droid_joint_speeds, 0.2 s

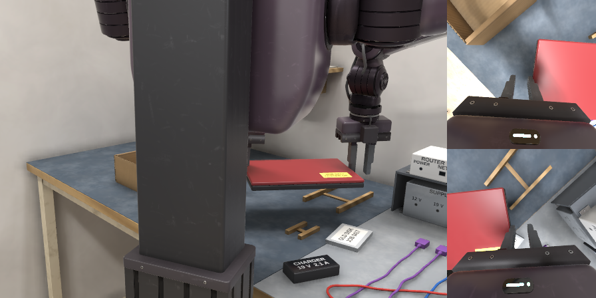R joints 100 49 -115 123 -70 -8 -46, 397 -182 924, 8 0 -100, 46 -89 4, 25. L joints 106 15 -119 135 -65 -6 53, 262 72 922, 4 5 -100, 46 -89 -3, 26. Torso joints 769. Base. Camera -650 -268 1239, 89 36 -26, 38 -92 2

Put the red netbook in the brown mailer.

[-0.02, 0.15, 0.01, 0.19, 0.02, -0.10, 0.27, 0.73, 0.04, 0.12, -0.06, 0.05, 0.04, -0.02, -0.29, 0.72, 0.000, 0.000, 0.000, 0.00]
